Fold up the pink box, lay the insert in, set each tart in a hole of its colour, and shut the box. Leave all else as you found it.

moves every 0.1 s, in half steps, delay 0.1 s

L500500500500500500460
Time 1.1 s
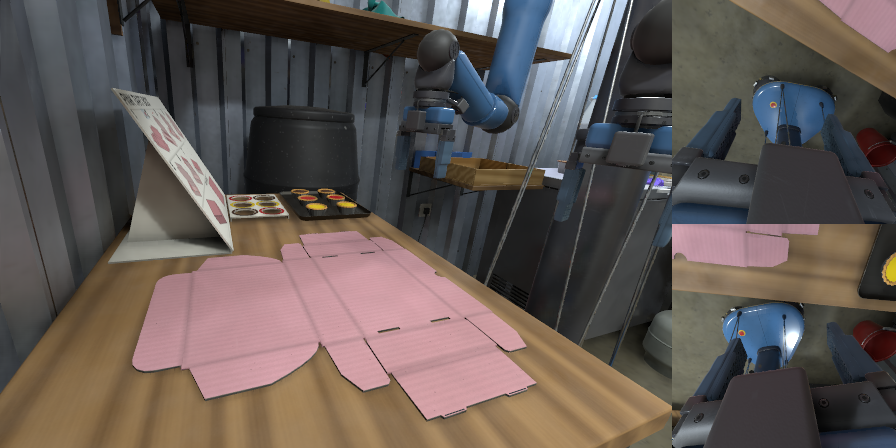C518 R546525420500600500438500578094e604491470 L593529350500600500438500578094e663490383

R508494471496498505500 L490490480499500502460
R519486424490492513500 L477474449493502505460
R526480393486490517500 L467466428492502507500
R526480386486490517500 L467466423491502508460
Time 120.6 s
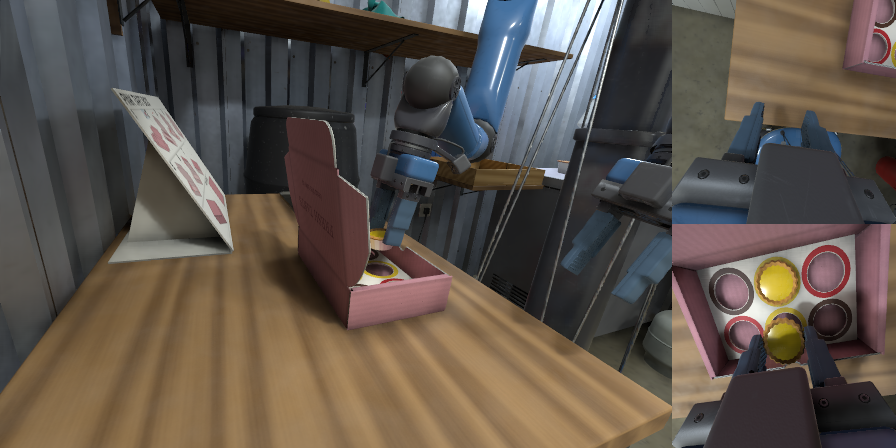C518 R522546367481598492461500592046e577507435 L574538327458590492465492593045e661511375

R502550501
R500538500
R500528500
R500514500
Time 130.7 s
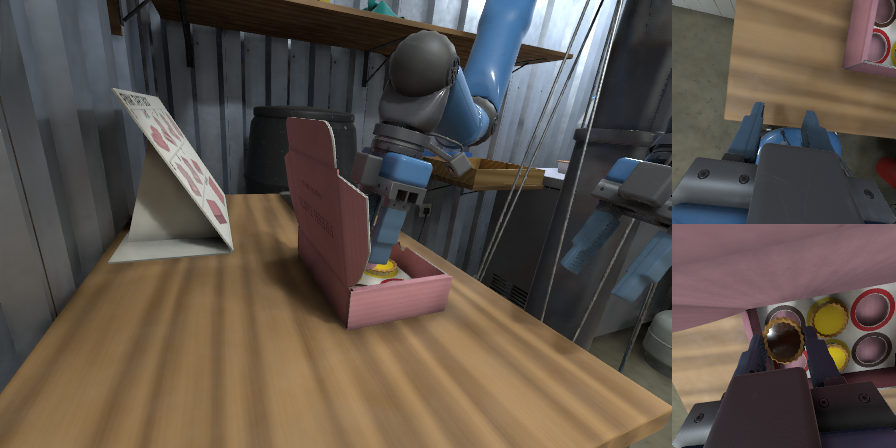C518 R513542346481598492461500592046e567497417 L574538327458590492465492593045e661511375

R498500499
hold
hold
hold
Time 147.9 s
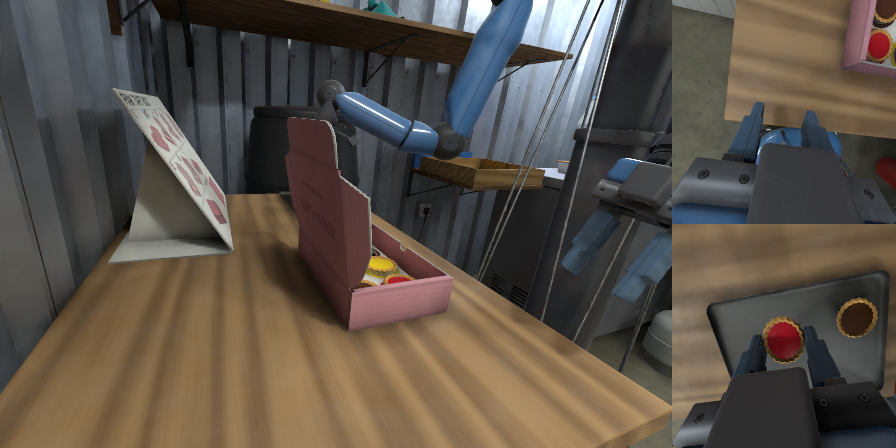C518 R483542459481598492461500592046e571509460 L574538327458590492465492593045e661511375

R526484384
R526494377
R525498374
R525500374
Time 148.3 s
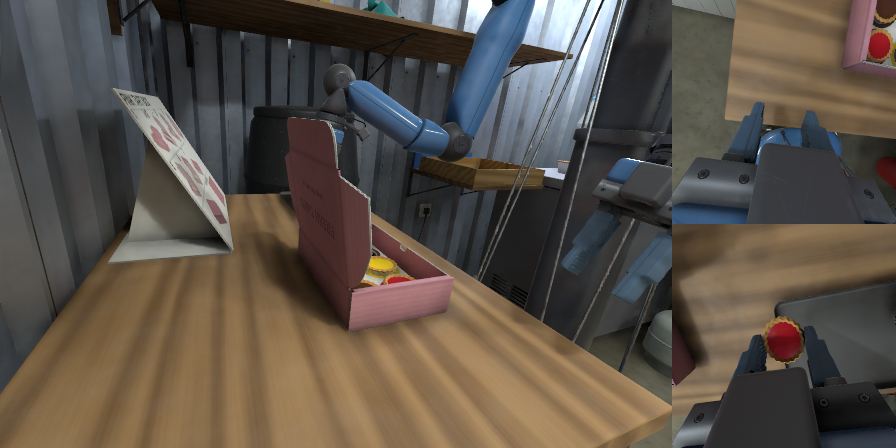C518 R489539433481598493461499592046e572510455 L574538327458590492465492593045e661511375

R527500375
R527500375
R525500374
R525502374
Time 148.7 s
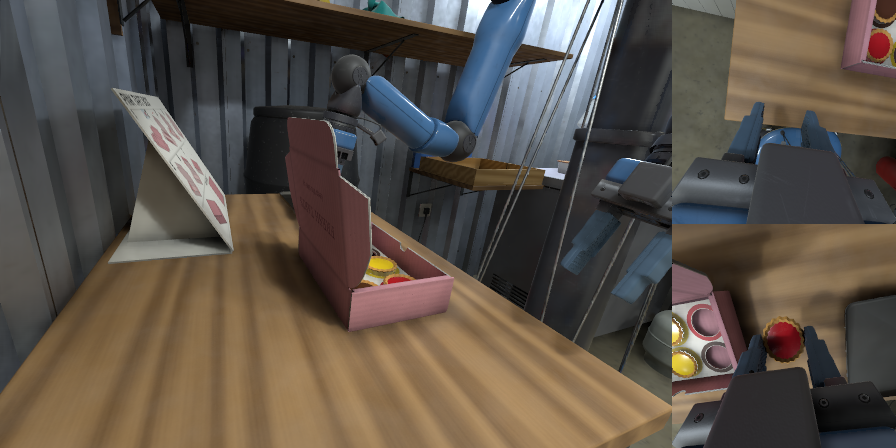C518 R494539409481598493461499592046e572509448 L574538327458590492465492593045e661511375

R525508374
R524516376
R520516404
R511508457
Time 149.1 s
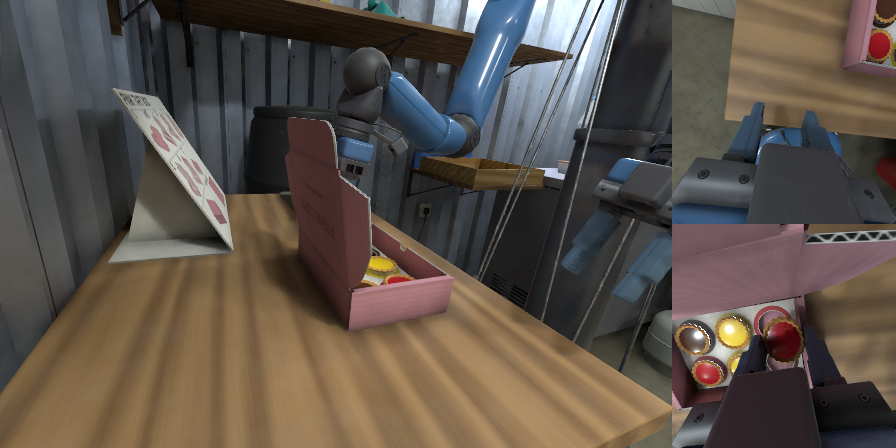C518 R500541378481598493461499592046e568505436 L574538327458590492465492593045e661511375

hold
R498500503
R499500502
R501514503
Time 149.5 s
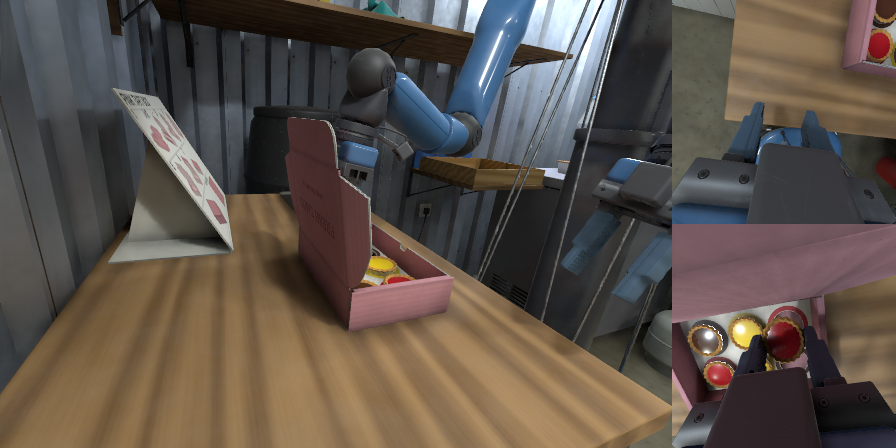C518 R501542375481598492461500592046e567504433 L574538327458590492465492593045e661511375

R501538506497500501500
R501552506
R502554504
R502548501
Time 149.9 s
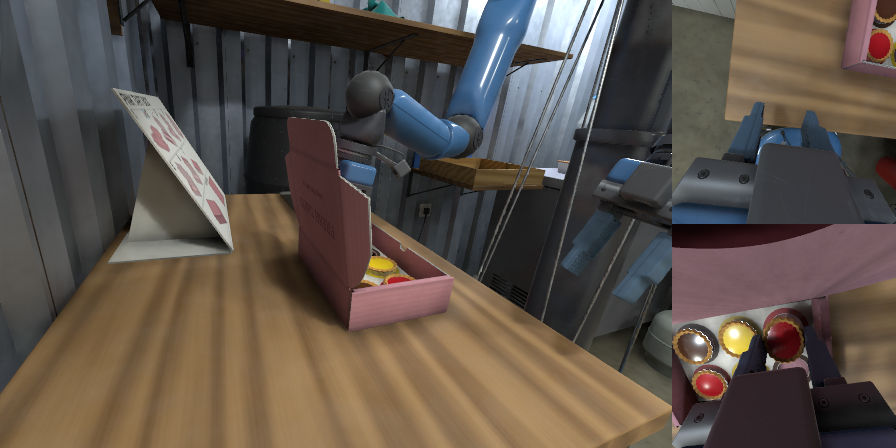C518 R501550376481598491461501592046e569506435 L574538327458590492465492593045e661511375

R500534500
R500520500
hold
R500500500
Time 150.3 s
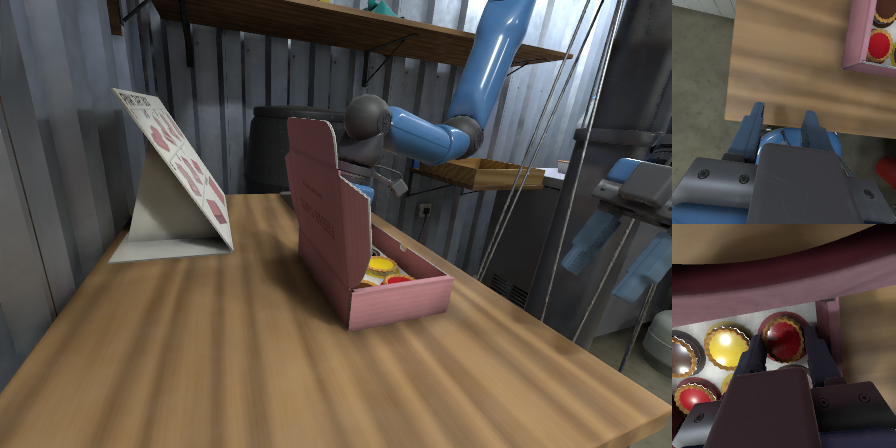C518 R501557376481598491461501592046e570506436 L574538327458590492465492593045e661511375

hold
hold
R500500500500500500510
hold
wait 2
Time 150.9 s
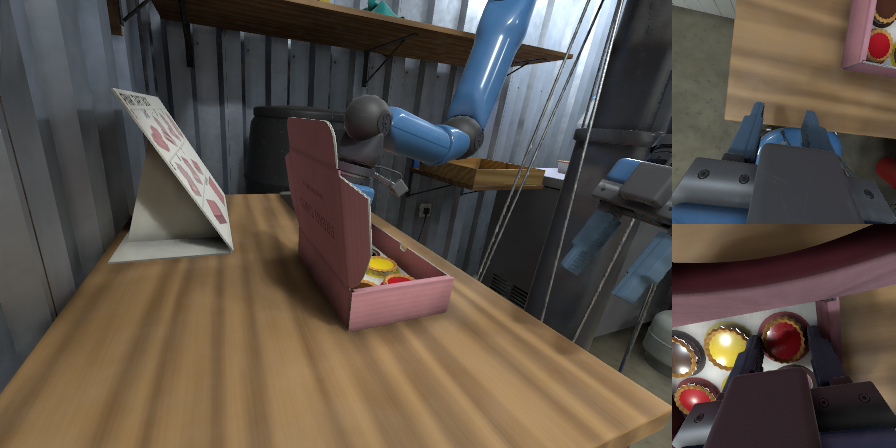C518 R501557376481598491461501592053e570506436 L574538327458590492465492593045e661511375

R500482500
R500450500
R496422514
R491410537
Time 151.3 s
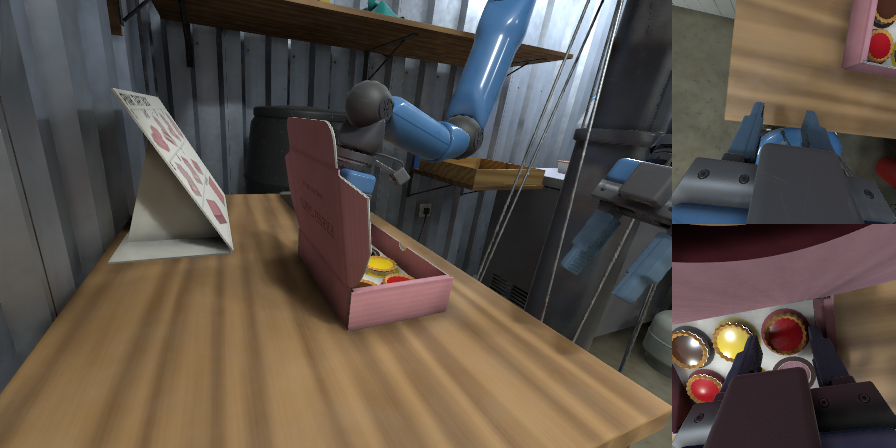C518 R501552376481598491461501592056e570506436 L574538327458590492465492593045e661511375

R482430569
R476468603
R470496623
R468506629
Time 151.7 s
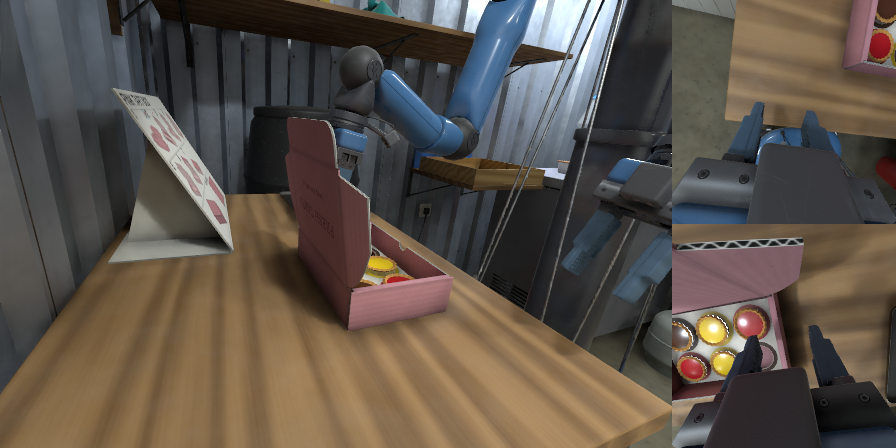C518 R497538394481598491461501592056e569507441 L574538327458590492465492593045e661511375

R468506629
R470504627502500501500
R468502626
R468504626
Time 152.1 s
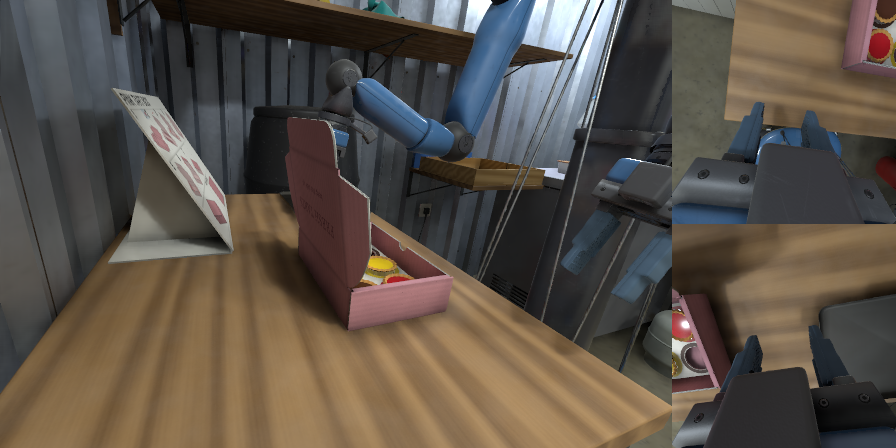C518 R490539423481598491461501592056e572509451 L574538327458590492465492593045e661511375

R469504627
R468506629
R467508628
R466512625
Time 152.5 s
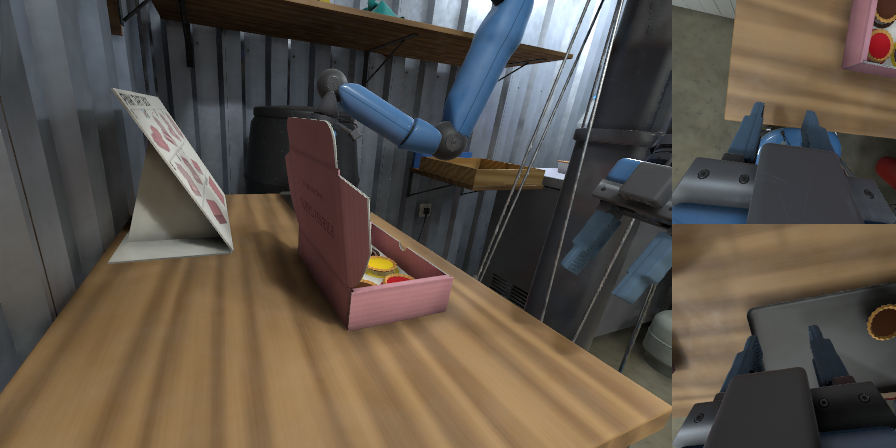C518 R483540451481598490461501592056e570509458 L574538327458590492465492593045e661511375

R466518625
R466526625
R474522594
R488510545
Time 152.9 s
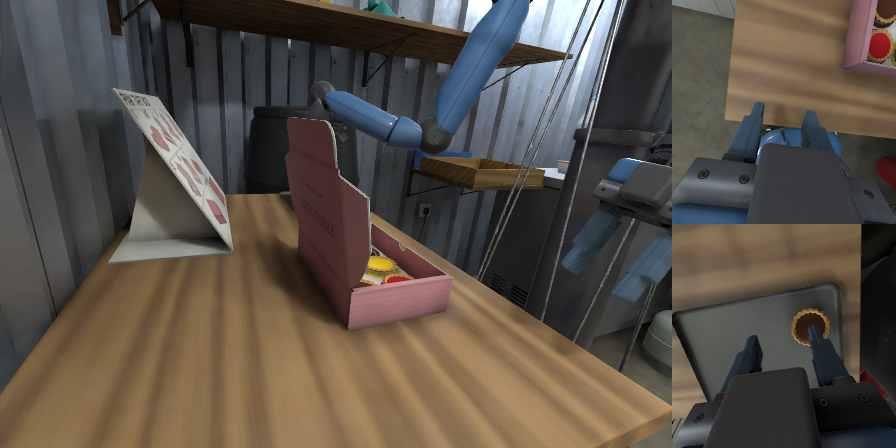C518 R475544478481598490461501592056e563507465 L574538327458590492465492593045e661511375

hold
hold
hold
hold
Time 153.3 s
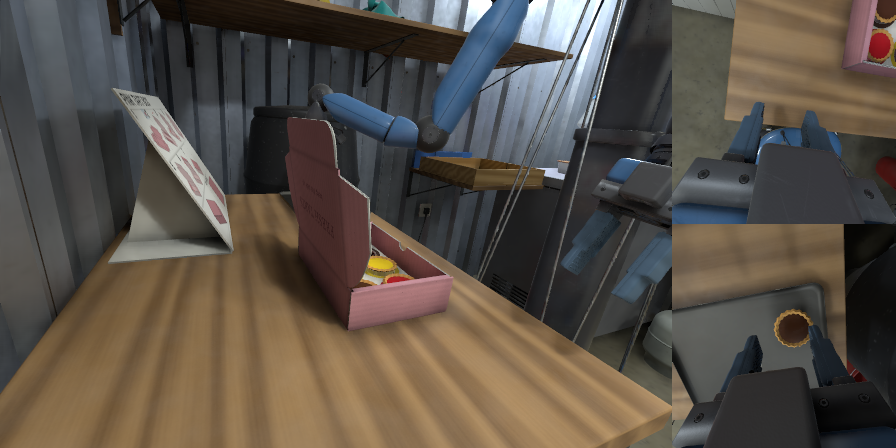C518 R475545481481598491461501592056e561506467 L574538327458590492465492593045e661511375

hold
R497502501
hold
hold
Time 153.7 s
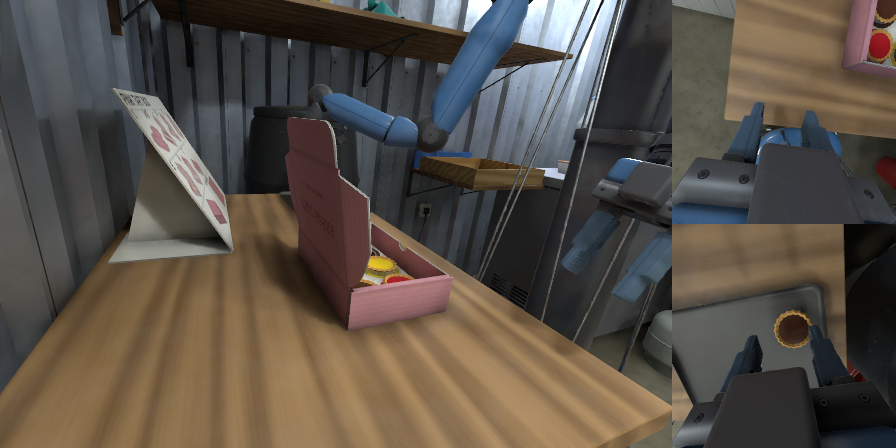C518 R474545481481598491461501592056e561506467 L574538327458590492465492593045e661511375

hold
R499516509500500500512
R498532518
R500536514503500499500
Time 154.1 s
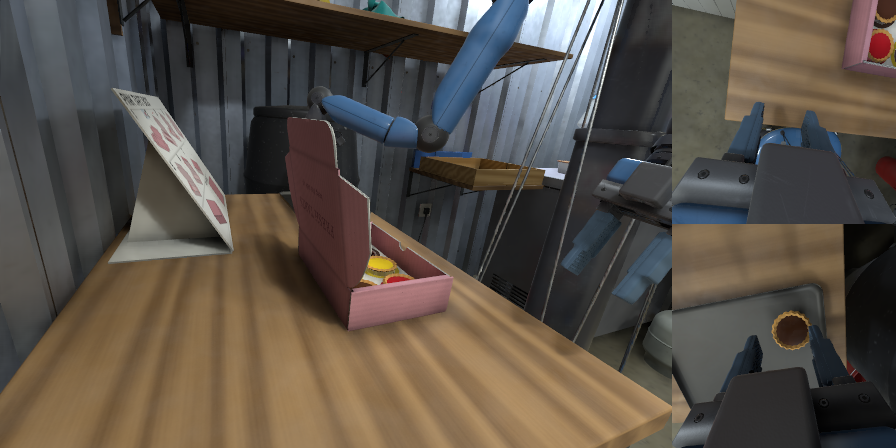C518 R474547482481598491461501592056e561506467 L574538327458590492465492593045e661511375

R500534507
R500532500
R500528500
R500516500
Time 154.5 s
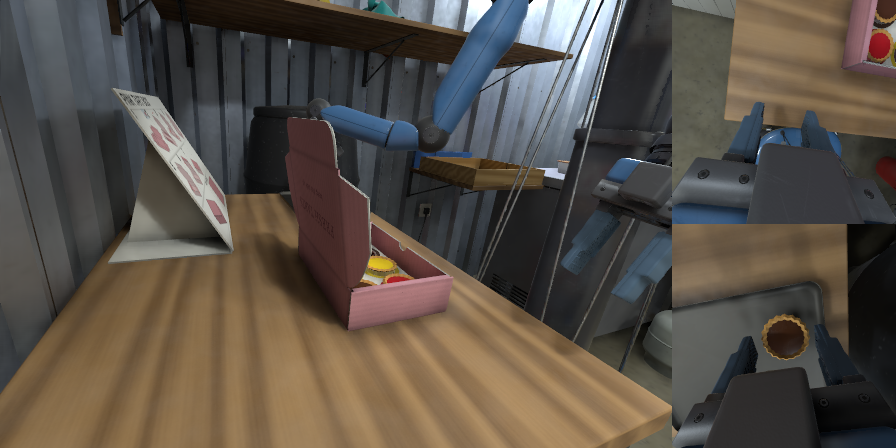C518 R474555484481598492461500592068e562506467 L574538327458590492465492593045e661511375

hold
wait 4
R502498501
hold
hold
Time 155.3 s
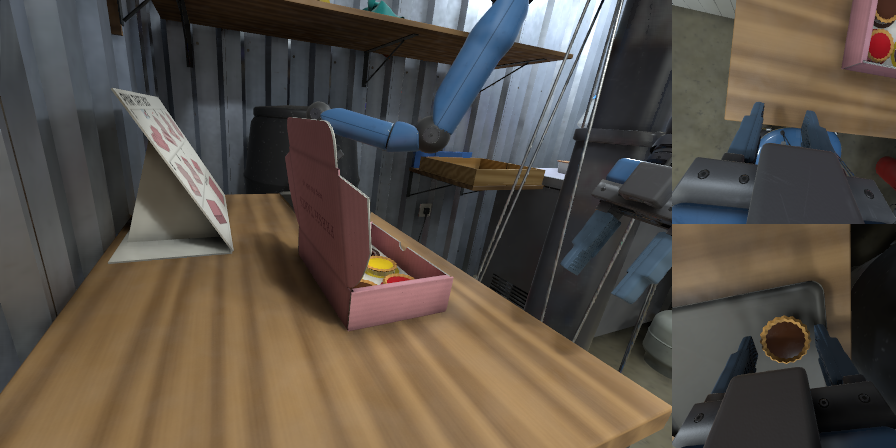C518 R474557484481598492461500592068e562506467 L574538327458590492465492593045e661511375

hold
R500500500500500500477
hold
hold
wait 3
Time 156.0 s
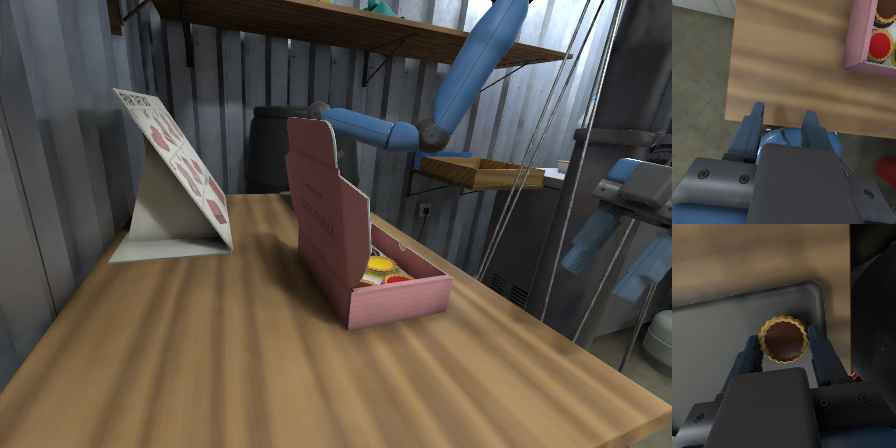C518 R474557484481598492461500592052e562506467 L574538327458590492465492593045e661511375

R502484497
R503458492
R508436479
R516424463
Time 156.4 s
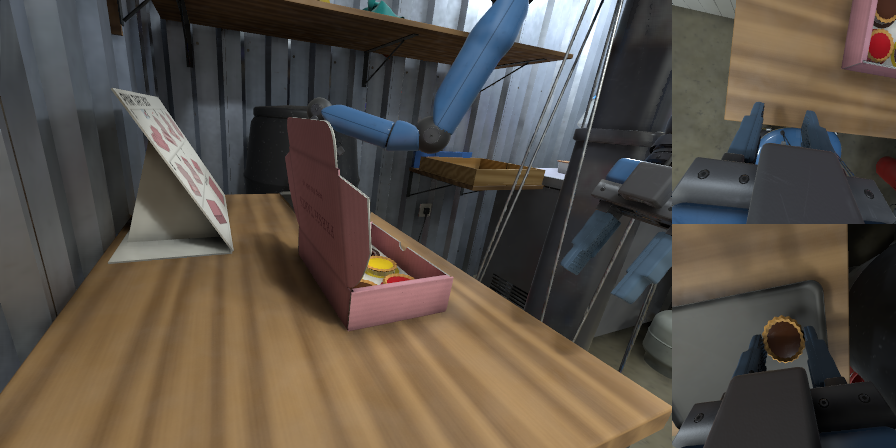C518 R474552483481598492461500592046e562506467 L574538327458590492465492593045e661511375

R528434437
R541462405
R546484385
R551496378
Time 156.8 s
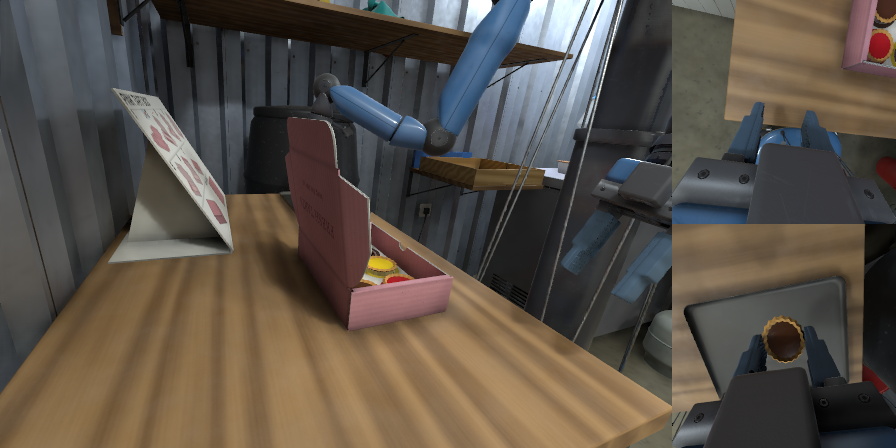C518 R480539469481598493461499592045e567508463 L574538327458590492465492593045e661511375

R552500377
R551502378
R551502378
R552502377
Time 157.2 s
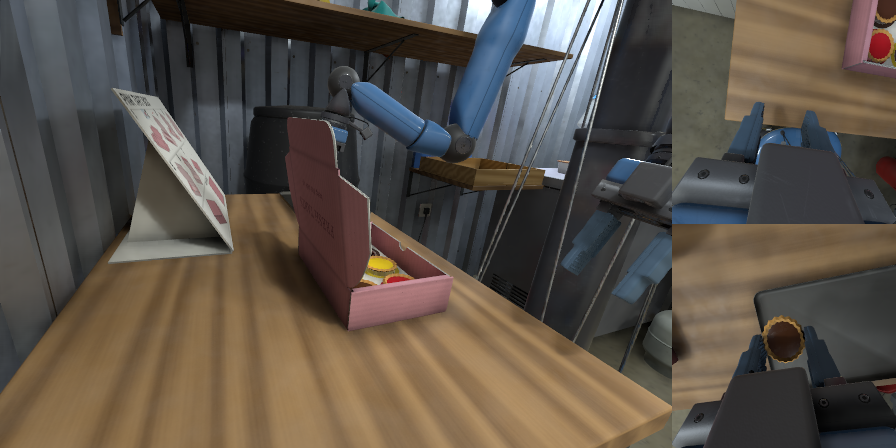C518 R492538442481598493461499592045e576510456 L574538327458590492465492593045e661511375

R552500377
R552502377
R552502377
R550502375
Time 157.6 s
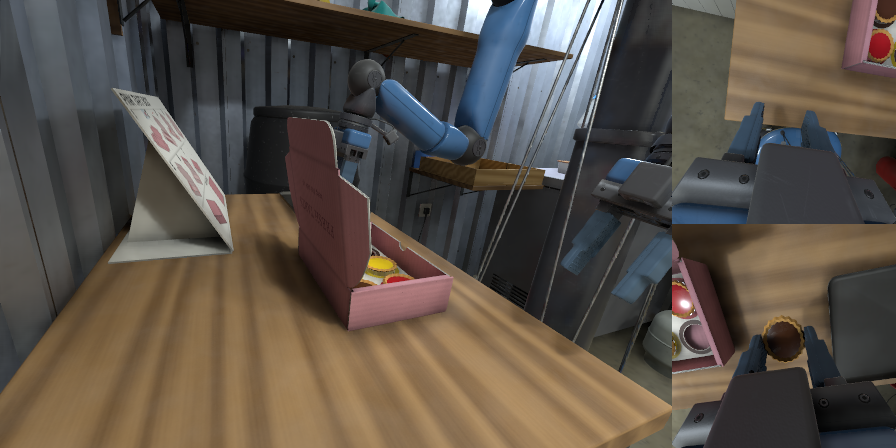C518 R503538415481598493461499592045e580511452 L574538327458590492465492593045e661511375

R550508375
R552516377
R540518407
R518510457
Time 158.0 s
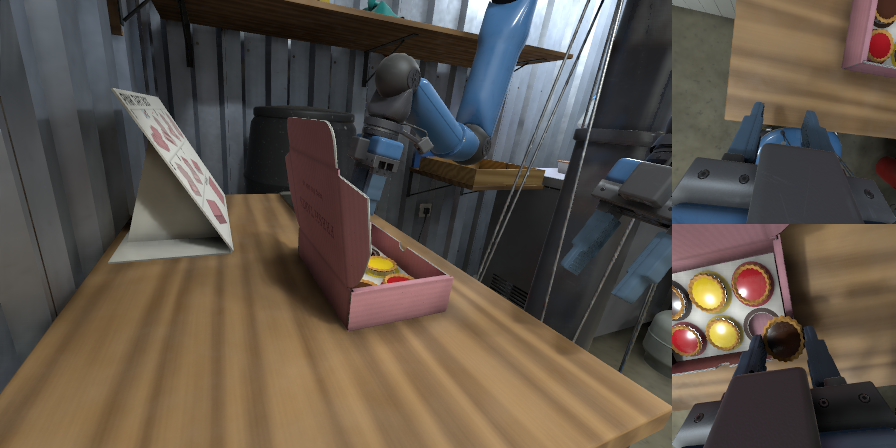C518 R514540388481598493461499592045e579510445 L574538327458590492465492593045e661511375

hold
R500500500
hold
R498514499497498501500
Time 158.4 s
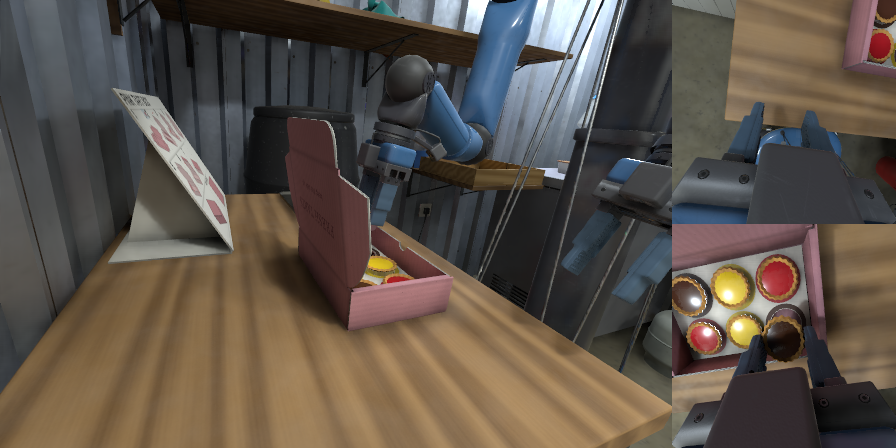C518 R517542382481598493461499592045e579509443 L574538327458590492465492593045e661511375

R497538498
R498554499
R500556500
R500546500
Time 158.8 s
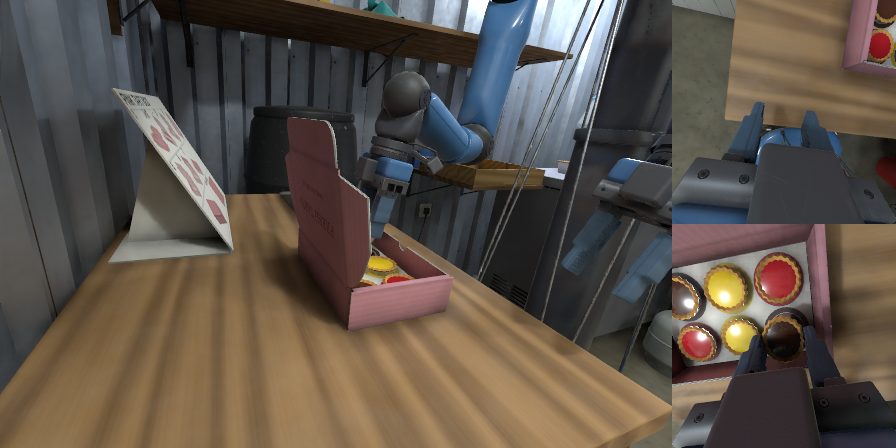C518 R516549382481598491460500592045e580510444 L574538327458590492465492593045e661511375

R500532500
R500520500
hold
R502502501
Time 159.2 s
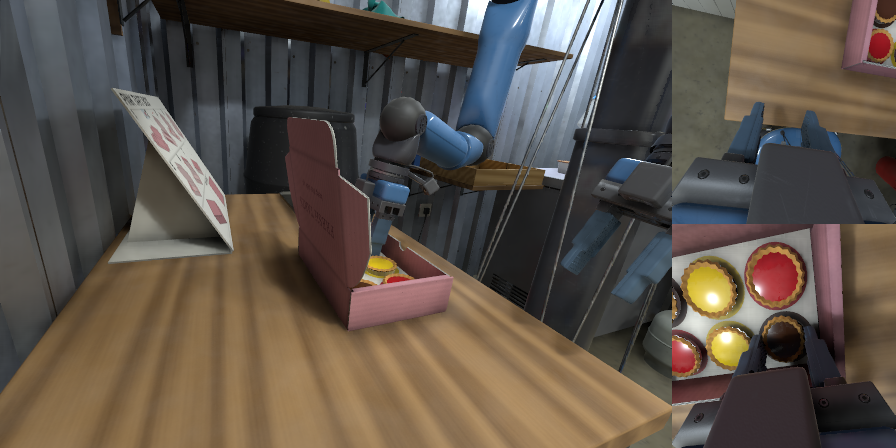C518 R516557382481598491460500592046e581510445 L574538327458590492465492593045e661511375

hold
hold
R502502501500500500511
hold
hold
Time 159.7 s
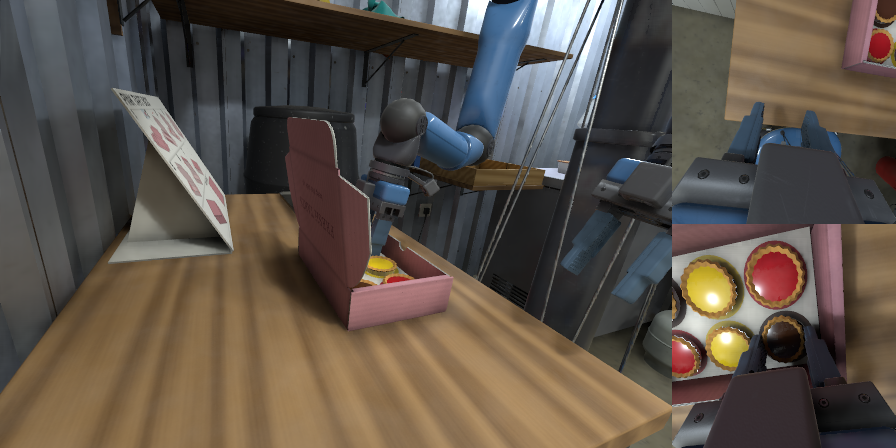C518 R516557382480598491460501592046e581510446 L574538327458590492465492593045e661511375

R500500500
hold
hold
R500480500
R500448500
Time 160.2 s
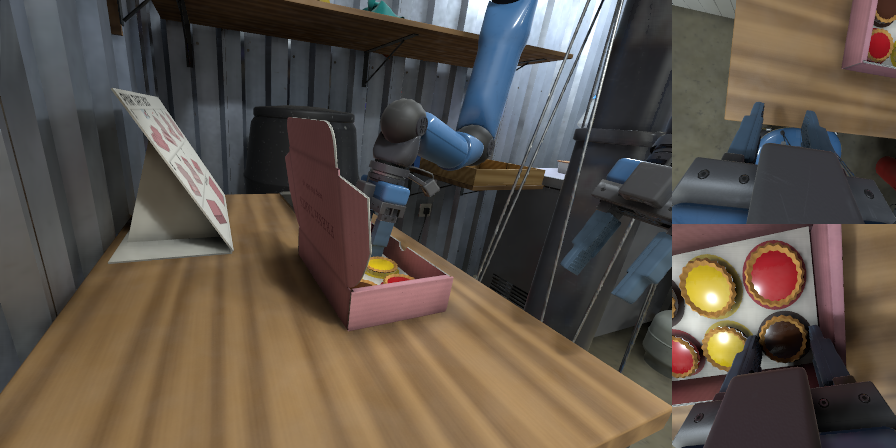C518 R516557382481598491460500592056e581510446 L574538327458590492465492593045e661511375

R496416502499492502500
R492394509500476507500
R490398515499460513500 L473490505496514500500
R489420521497444519500 L429474512490536496500
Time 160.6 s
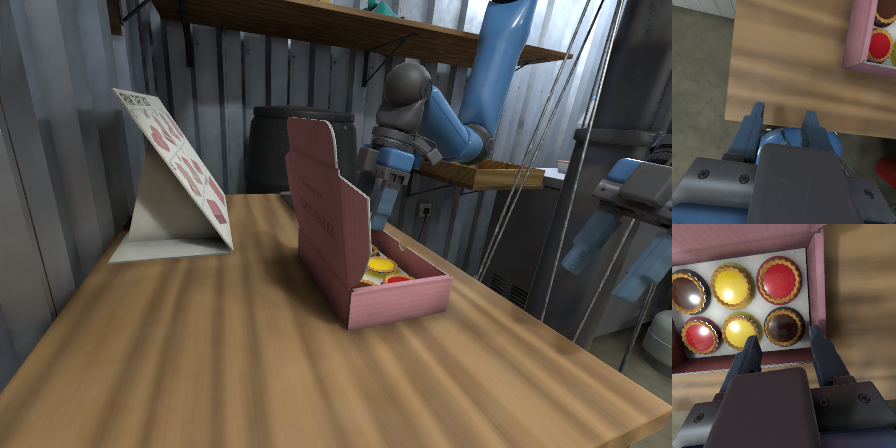C518 R516540383479597489453500588056e580510444 L574538327458590492465492593045e661511375

R484438521500434523500 L398466516485552493500
R483444515500432526500 L389462518484556495500
R481444504501434524500 L389462518483556497500
R479440489506434525500 L391460516483558497500
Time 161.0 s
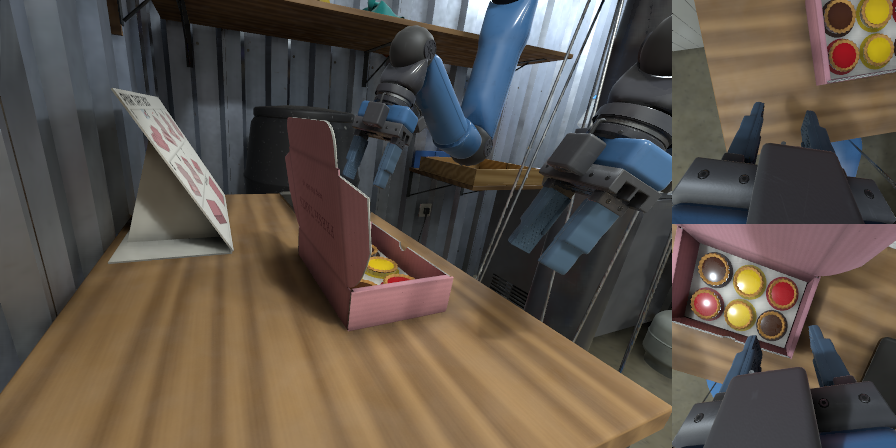C518 R513524387471593476419489557056e581510448 L555531330459591497499503600045e644512364

R472434466509436527500 L396456508484558499500
R463430439512438529500 L403452493486558508500
R457428421516438531500 L412450478485558516500
R456426416517438532500 L423448465486558522500
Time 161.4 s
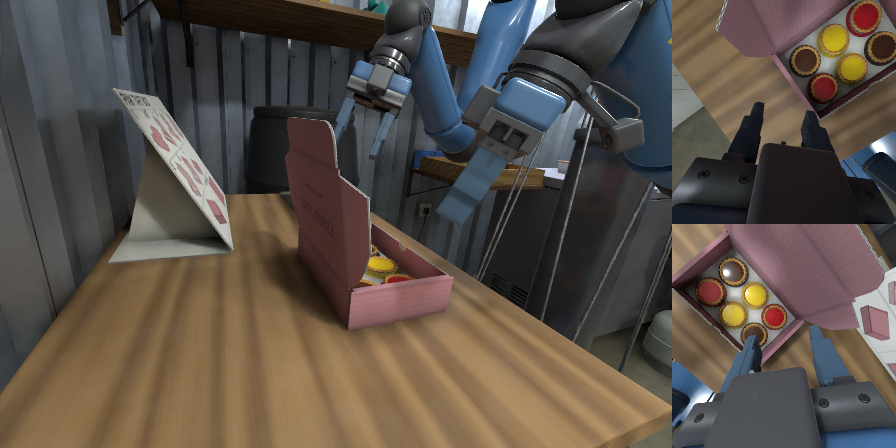C518 R507512382468589467406472517056e573508441 L534523332460592503538513592045e621506356

R447440419515446528500 L423458461492552521500
R426468425511460521500 L419478461496542514500
R433490446506476513500 L434492470497528508500
R466500479 L468498487498512503500
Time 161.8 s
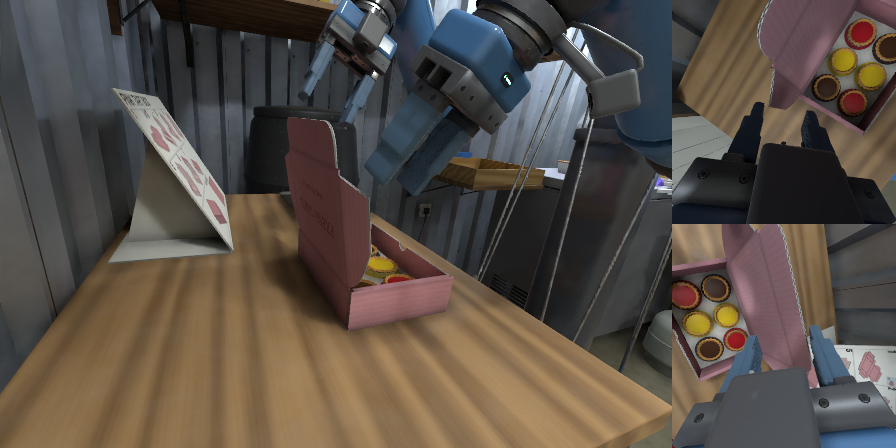C518 R496498363464585462416452473056e559499426 L515514325451586515569528567045e606497346

R494500498
hold
hold
hold
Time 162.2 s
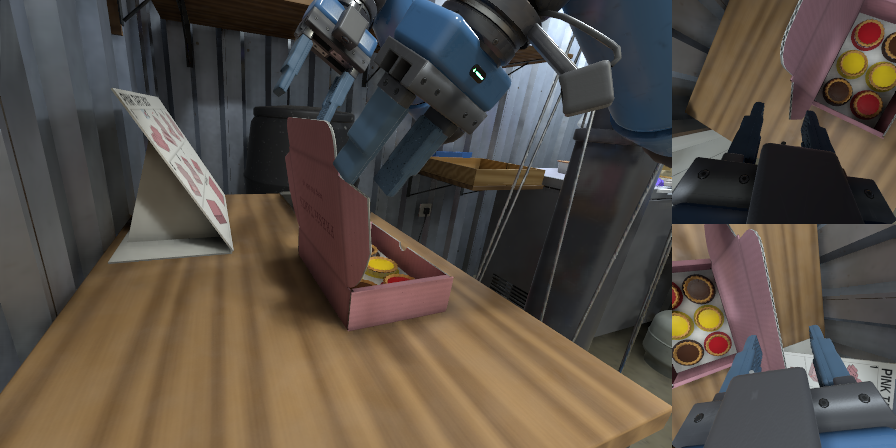C518 R489497359463584461421450466056e557497425 L509513322451585518574530560045e603495344

hold
R498504499
R500504500
hold
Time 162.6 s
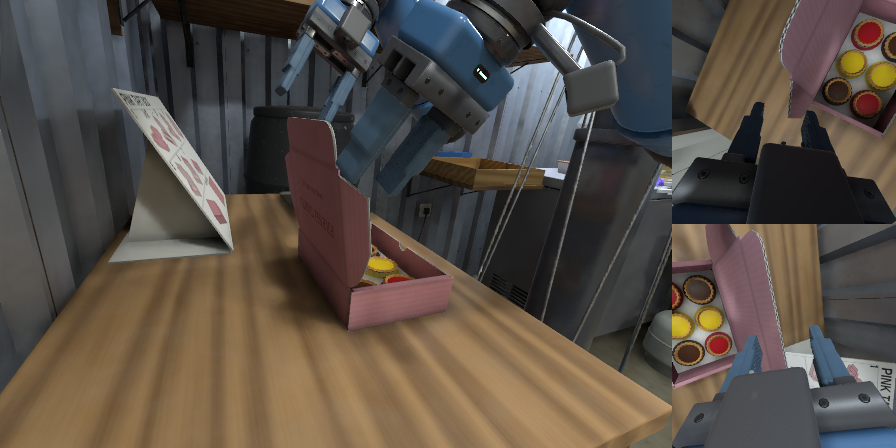C518 R489498358463584461420450466056e557497425 L509513322451585518574530561045e604495344

R502498501 L502498501
hold
R500502500 L500502500
R500518500 L500514504500498500500
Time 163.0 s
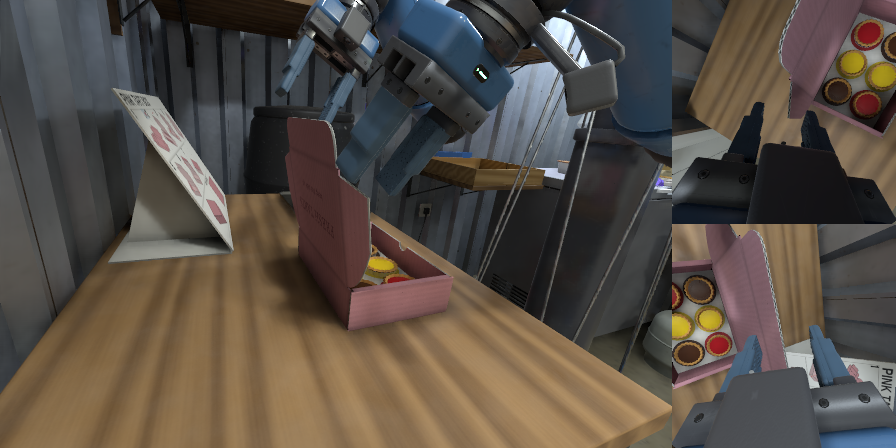C518 R489498358463584461420450466056e557497425 L509513322451585518574530561045e604495344

R500532500 L498528511502496501500
R502538501 L499534513502496501500
R503534502503502499500 L501532513502496501500
R503522499 L502520508
